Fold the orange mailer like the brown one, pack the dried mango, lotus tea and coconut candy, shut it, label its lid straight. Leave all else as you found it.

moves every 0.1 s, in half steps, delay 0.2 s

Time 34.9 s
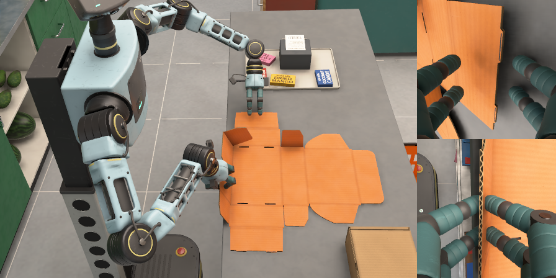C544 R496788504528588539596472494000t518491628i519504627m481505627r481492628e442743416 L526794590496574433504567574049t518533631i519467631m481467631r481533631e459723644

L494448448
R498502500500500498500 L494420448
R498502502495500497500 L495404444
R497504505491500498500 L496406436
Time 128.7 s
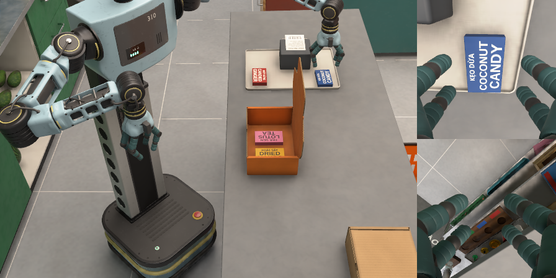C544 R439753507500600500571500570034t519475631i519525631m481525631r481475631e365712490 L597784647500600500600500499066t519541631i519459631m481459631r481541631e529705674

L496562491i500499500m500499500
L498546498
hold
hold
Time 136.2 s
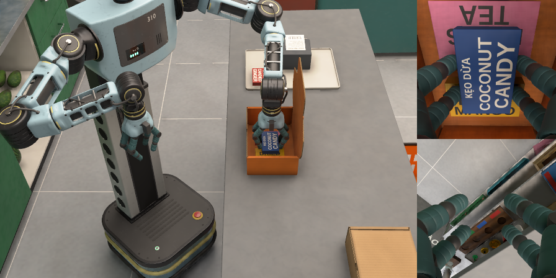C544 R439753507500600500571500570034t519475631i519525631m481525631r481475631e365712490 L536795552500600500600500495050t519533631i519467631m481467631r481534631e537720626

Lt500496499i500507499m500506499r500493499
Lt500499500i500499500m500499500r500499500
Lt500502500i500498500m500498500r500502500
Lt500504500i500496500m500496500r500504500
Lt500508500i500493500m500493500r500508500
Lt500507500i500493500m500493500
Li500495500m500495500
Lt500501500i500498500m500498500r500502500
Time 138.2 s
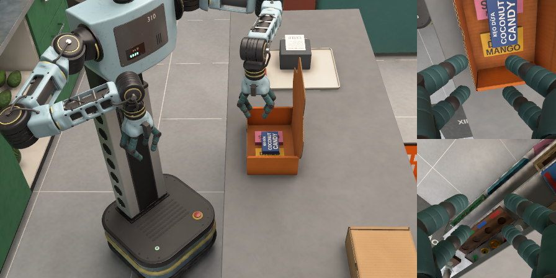C544 R439753507500600500571500570034t519475631i519525631m481525631r481475631e365712490 L523754546506600496597493475034t519525631i519475631m481475631r481525631e539704622

L454372442493558483500t500501501i500498501m500497501r500502501
L456372441493558483500i500498501e468432441
L464394452493548485500m500497501
L476434472
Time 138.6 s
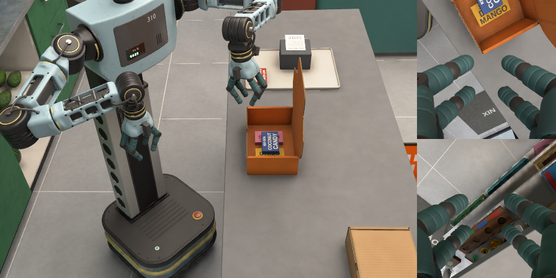C544 R439753507500600500571500570034t519475631i519525631m481525631r481475631e365712490 L516732536513599489583483446026t519522630i519480630m481480630r481520630e536695611

L490472490
hold
hold
hold
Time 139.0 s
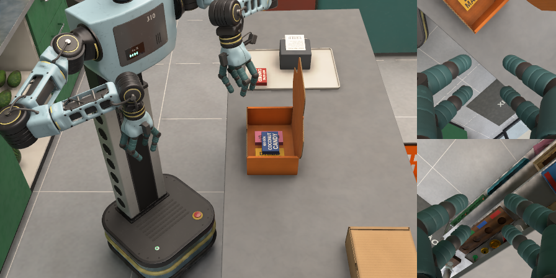C544 R438753506500600500571500570034t519475631i519525631m481525631r481475631e365711490 L511719529517597484568477431029t519523631i519478631m481477631r481523631e532687605

hold
B501497506
B503492517
B505487530
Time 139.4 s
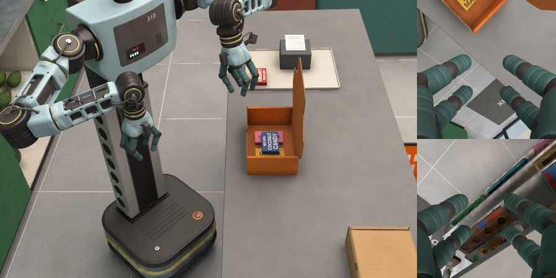C544 R439753507500600500571500570034t519475631i519525631m481525631r481475631e365711490 L512719529517597483568476431030t519523631i519478631m481477631r481523631e532687605

B508482542
B510477552
B512473561
B513471569
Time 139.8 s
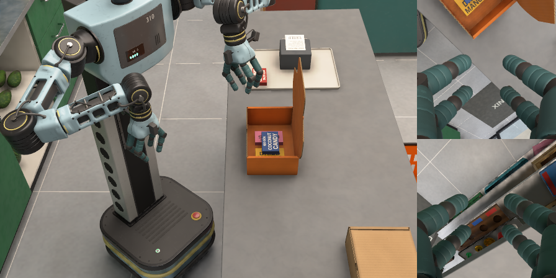C544 R444753504500600500566500575034t519475631i519525631m481525631r481475631e372711482 L516719532518597484574476437030t519523631i519478631m481477631r481523631e530687609

B514468575
B515466579
B516466581
B516466581
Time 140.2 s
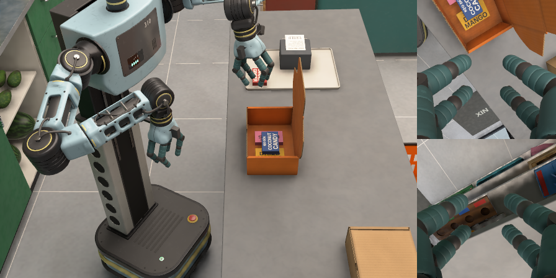C544 R459753499500600500550500587034t519475631i519525631m481525631r481475631e393711463 L524719540521597488584476452030t519523631i519478631m481477631r481523631e523687619

B515467578
B514468574
B513471568
B511474560
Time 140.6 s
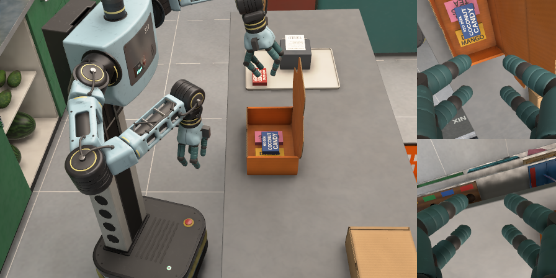C544 R479753496500600500529500596034t519475631i519525631m481525631r481475631e422711446 L532719551523597493593476473030t519523631i519478631m481477631r481523631e512687628

B509479550
B507483539
B505488528
B503493515
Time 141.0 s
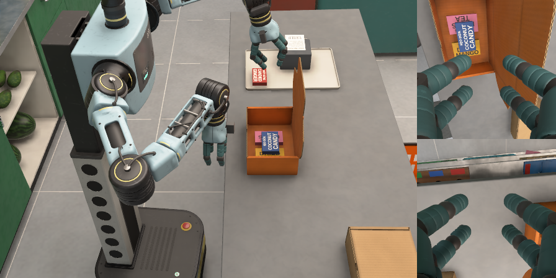C544 R492753497500600500513500599034t519475631i519525631m481525631r481475631e447711439 L536719560523597497596476488030t519523631i519478631m481477631r481523631e503687633

hold
L496498503
hold
hold
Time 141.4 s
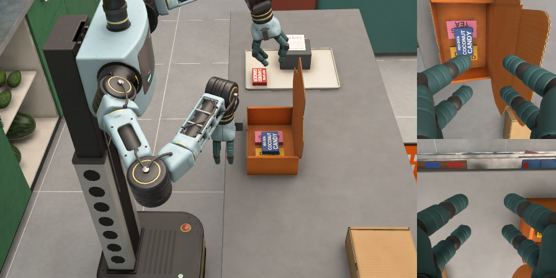C544 R498753499500600500506500600034t519475631i519525631m481525631r481475631e455711437 L537719564524597499597476495030t519523631i519478631m481477631r481523631e500687635

hold
R523522526500500490500i500499500m500499500r500501500 L521502492
R546544550499500482500t500504499i500494498m500494498r500506498 L540504484
R567562573499500474500t500500501i500499500m500499500r500501500 L557506477
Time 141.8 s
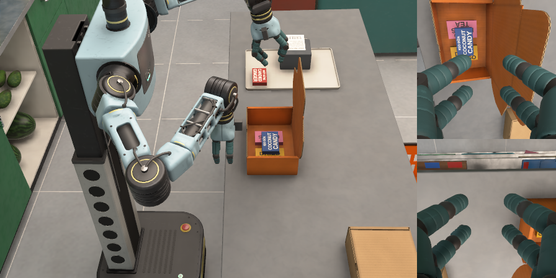C544 R498753499500600500506500600034t519475631i519525631m481525631r481475631e454711437 L537719564524597499597476495030t519523631i519478631m481477631r481523631e500687634

R572568580499500472500t500501500m500501500 L562506474
R573570582498500470500 L564506473500500500500
R572570580498498470500 L562510474
R569574574498498470500i500501500 L553522478
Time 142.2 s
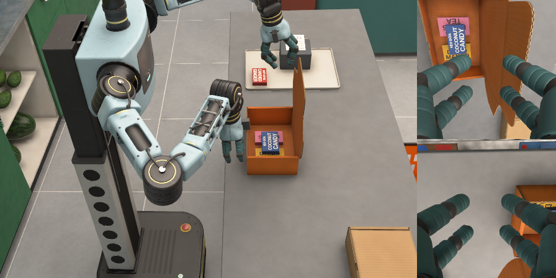C544 R507762508511599499506500600030t519476631i519523631m481522631r481477631e463718443 L545719561523597499597477495030t519523631i519478631m481477631r481523631e502687628

R563584565499498474500 L544536483
R553598545501500482500 L533552492
R541604525t500504500i500495500m500496500r500505500 L524558497t500495500i500505500m500505500r500496500
R524580510501500494500i500495500 L512544500
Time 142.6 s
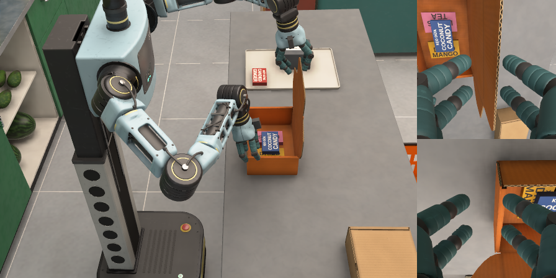C544 R520774520526597498506501600031t519476631i519524631m481524631r481476631e471726453 L554723556522597499597478495030t519523631i519478631m481477631r481523631e503688620

R511546502t500504500i500495500m500496500r500505500 L502524500t500495500i500505500m500505500r500496500
Rt500504500i500495500m500496500r500505500 Lt500495500i500505500m500505500r500496500
Rt500504500i500495500m500496500r500505500 Lt500495500i500505500m500505500r500496500
Rt500504500i500495500m500496500r500505500 Lt500495500i500505500m500505500r500496500
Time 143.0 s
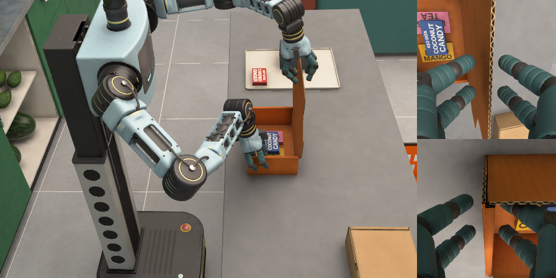C544 R526788523530595498506500600023t519480631i519520631m481521631r481481631e472732457 L558730556523597499597477495021t519519631i519482631m481481631r481520631e503692619

Rt500504500i500495500m500496500r500505500 L498500502t500495500i500505500m500505500r500496500
Rt500504500i500495500m500496500r500505500 Lt500495500i500505500m500505500r500496500
Rt500504500i500501500m500496500r500505500 Lt500495500i500505500m500505500r500496500
Rt500504500i500501500m500496500r500505500 Lt500495500i500505500m500505500r500496500
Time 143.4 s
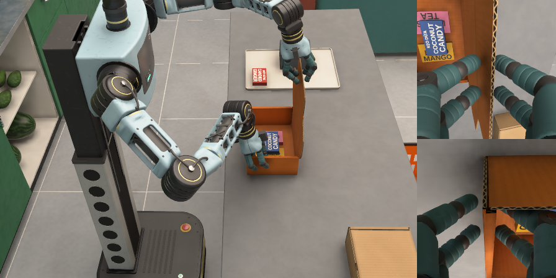C544 R525789522531595498506500600015t519484631i519515631m481517631r481485631e471732457 L558731556523597499597477495011t519513631i519487631m481486631r481516631e503692619

Rt500504500m500496500r500505500 Lt500495500i500505500m500505500r500496500
Rt500504500m500501500r500499500 Lt500500499i500500499m500501500r500496501
Rt501500500i500498499m500499499r500502499 Lt500498499i500502499m500502499r500500501
Rt500509495i500483492m500483492r500517491 Lt500488494i500517491m500517491r500486493
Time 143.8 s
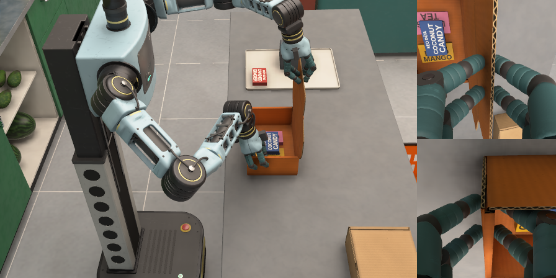C544 R526789522531595498506500600009t519490631i519515631m481514631r481490632e471732457 L558731556523597499597477495001t519508632i519491632m481491631r481511631e503692619

Rt500519489i500469482m500468482r500531480 Lt500478488i500531481m500530481r500472482
Rt500525484i500462474m500461473r500538471 Lt500472482i500538471m500538471r500465473
L496496503499500496500m500536472
Rt500523486r500537472 L494498503498500480500i500535472
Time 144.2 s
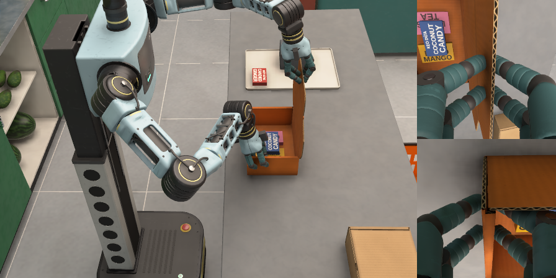C544 R526789522531595498506500600004t519492630i519512630m481512630r481492630e471732457 L558731556523597499597477495000t519507631i519493630m481493630r481508630e503692619

Ri500464475 L493502503499500462500i500535473e497498545
L491504504498500447500
L489506504496500440500
L488508502494500438500
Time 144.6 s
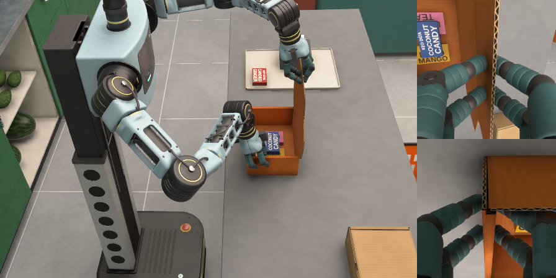C544 R526789522531595498506500600003t519492629i519511630m481511630r481492630e471732457 L558731556531595499595469494000t519507631i519494630m481494630r481507630e503692622

L490512502494500438500
L490520502496500440500i500534474m500534474
L492528502496498440500
L493540503496498438500
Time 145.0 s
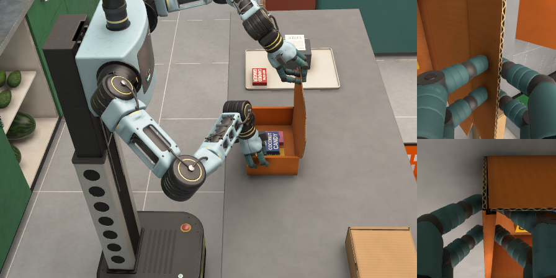C544 R526789522531595498506500600003t519492629i519511630m481511630r481492630e471732457 L557732556561579497579439495000t518508631i519495630m481495630r481508630e502693631

L493552505496498438500
L493562505496500438500i500533476m500533476r500465473
L495568505496500440500
L495572505496500440500
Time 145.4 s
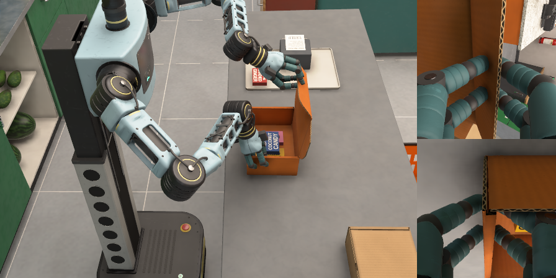C544 R525789522531595499506500600003t519493629i519511630m481511630r481492630e471732457 L556736556585553495553415497000t518508631i519496629m481495629r481508630e502697634

L495572505496498440500i500534474m500534474r500467475e503566461
L495572505496498440500e501566451
L495568505497500442500t500474483i500536472m500535472r500468476
L497548505498500458500
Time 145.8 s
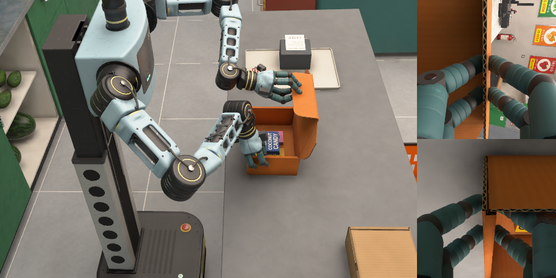C544 R525789522531595499506500600003t519493629i519511630m481511630r481492630e471732457 L556746556598520495520402499000t518506630i519494631m481494630r481506629e502707630

L497528505t500475484i500537470m500537471r500470478
L497514505
hold
hold
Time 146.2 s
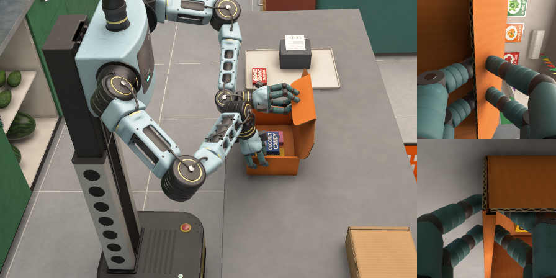C544 R525789522531595499506500600003t519493629i519511630m481511630r481492630e471732457 L555753556600493494493400500000t518505629i519493631m481493631r481505628e502715623

hold
L499496504501500516500t500487493i500522487m500522487r500484491
Rt500517491i500472484m500470482r500530481 L499484504501500528500t499500500i500501500m500499500r500499500
Rt500506497i500490496m500489495r500511495 L501470504501500536500t500502500i500498500m500498500r500502500
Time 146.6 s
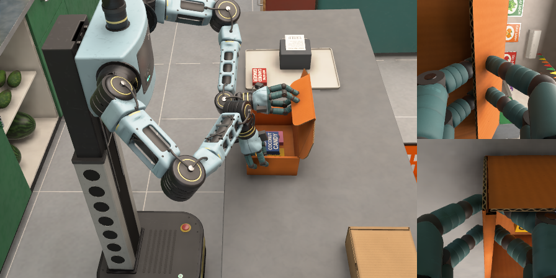C544 R525789522531595499506500600003t519493629i519511630m481511630r481492630e471732457 L555753556600492495492400500000t518505629i519493631m481493631r481505628e502716623

Rt500499500i500501500m500501500r500499500 L501464504501500538500t500504500i500496500m500496500r500504500
Rt500497500i500503500m500503500r500497500 L503458504503500538500t500511501i500488499m500489499r500512501
Rt500495500i500505500m500505500r500495500 L494456503503500538500t500520501i500483499m500483499r500521502
Rt500485501i500514500m500513500r500484500 L463446507501500547500t501520500i500487499m500487499r500523501
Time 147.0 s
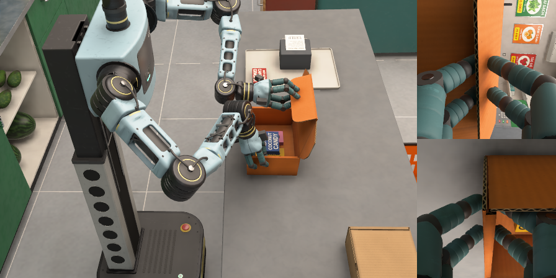C544 R525789522531595498506500600006t519491630i519513630m481513631r481490631e471732457 L555749556599511494511401500004t518509629i519489632m481489632r481509629e502711627

R496492501 L426436516498502555500t501511501r500514501
R490456500i500507500m500508500r500489500 L411432546488508563500t500501501r500502501
R482416493502496498500m500502500r500496500 L417438577476512566500t500497501m500499500r500496501
R484394470505482493500 L442450609463516564500t500497500
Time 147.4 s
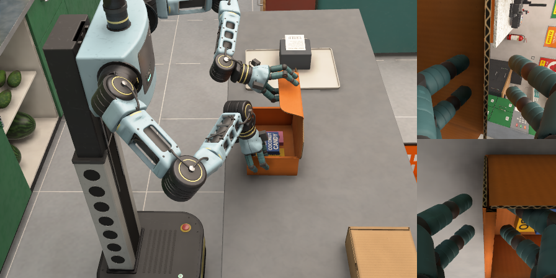C544 R526788522531595498506500600032t519477631i519525631m481524631r481477631e471732457 L548741557592538494538407499038t519529631i519475631m481475631r481530630e502703634

R493394442510466488500 L463464627455518564500r500497500
R504404416513452483500 L486480637451520562500t500499500
R514416402516442479500 L502494636449520561500
R527430409518436476500 L522510636448520559500
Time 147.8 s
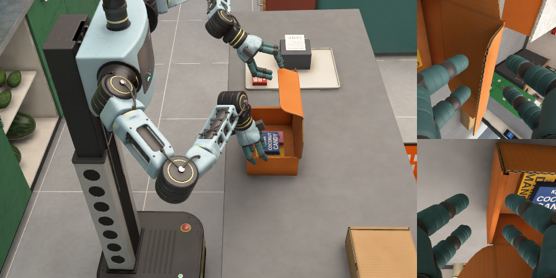C544 R524772517534594506494496600034t519475631i519526631m481525631r481475631e468726450 L539734574571566476569429510035t519526631i519475631m481475631r481526631e490698659

R539442427519432474500 L542524634448518557500
R554454453521432473500 L561538625446516557500
R562462472521430472500 L573550604445516555500
R568468481521430472500 L584564557447518555500e571532458
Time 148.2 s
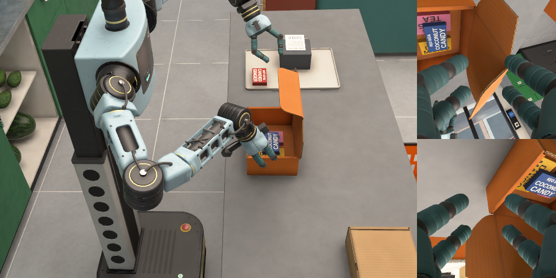C544 R527762505540588526462490592034t519475631i519525631m481525631r481475631e451714437 L540736593545575452589457516034t519525631i519475631m481475631r481525631e467700678

R568470485521430472500 L588574514451518550500
R566472485523430473500e545520522 L567556489466512535500
R567472487523430473500
R565470487523430471500
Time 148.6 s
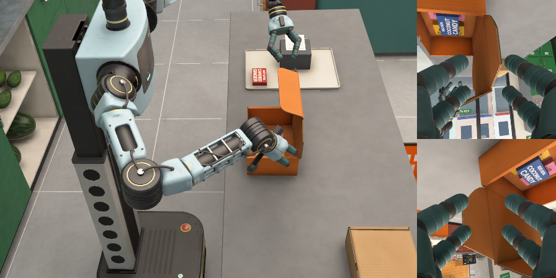C544 R539755501535576554425489565034t519475631i519525631m481525631r481475631e450714436 L555747605512565425599496513034t519525631i519475631m481475631r481525631e474705674

R559470491521434472500
R540478496514452479500 L494498501500500500500
hold
hold
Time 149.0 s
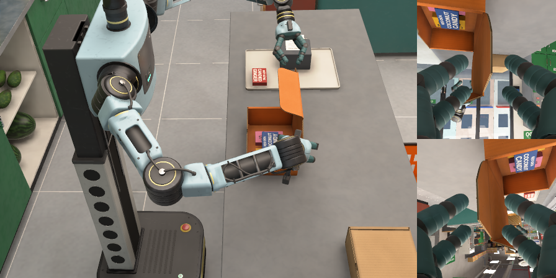C544 R549751499522565573406494534034t519475631i519525631m481525631r481475631e462718443 L558750603508562422599501512034t519525631i519475631m481475631r481525631e480708669

hold
L496498499
hold
hold
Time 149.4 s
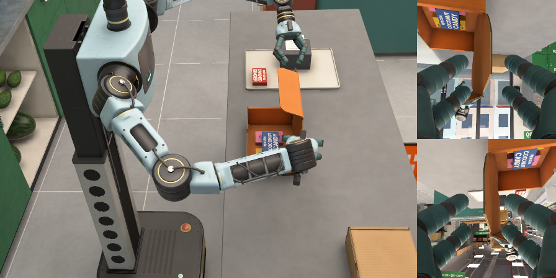C544 R552750499517562577403498523034t519475631i519525631m481525631r481475631e466719446 L558750603508562422599502512034t519525631i519475631m481475631r481525631e480708669

hold
R498498502
R498498502
hold
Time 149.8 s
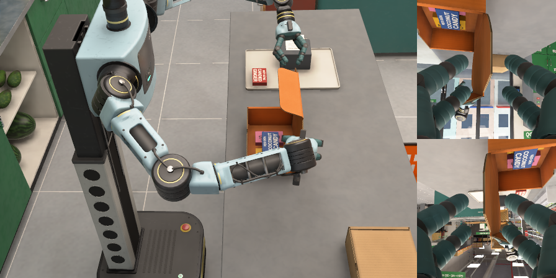C544 R552750499517562577403498523034t519475631i519525631m481525631r481475631e466719446 L558750603508562422599502512034t519525631i519475631m481475631r481525631e480708669

hold
hold
R500518522 L501518475
R504536544 L503536451
R508552562500500498500 L505552432500500498500
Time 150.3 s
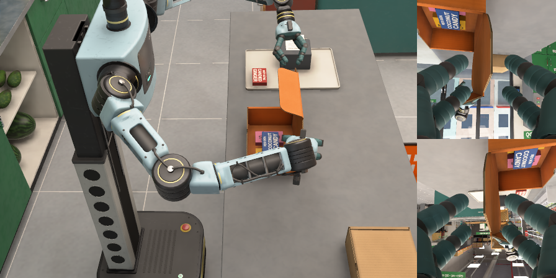C544 R552750499517562577403498523034t519475631i519525631m481525631r481475631e467719446 L558750603508562422599502512034t519525631i519475631m481475631r481525631e480708669

R510552563t500504500i500496500m500496500r500505500 L507552429500500498500t500495500i500504500m500504500r500495500
R505538546 L504536448
R501518526t500504500m500496500r500505500 Lt500495500i500504500m500504500r500495500
Rt500504500i500496500m500496500r500505500 L496504491t500495500i500504500m500504500r500495500
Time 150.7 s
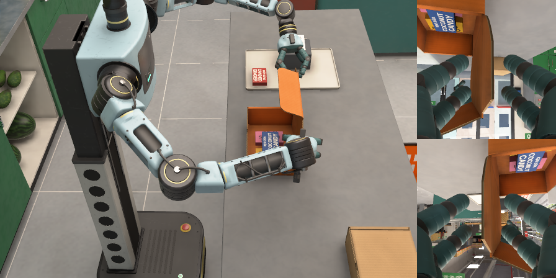C544 R554758508517562577403499523030t519477631i519524631m481523631r481477631e469723449 L559758593508562422599501511030t519523631i519476631m481476631r481523631e483711665

Rt500504500m500496500r500505500 L496500499t500495500i500504500m500504500r500495500
Rt500504500i500496500m500496500r500505500 Lt500495500i500504500m500504500r500495500
Rt500504500i500496500m500496500r500505500 Lt500495500i500504500m500504500r500495500
Rt500504500m500496500r500505500 Lt500495500i500504500m500504500r500495500
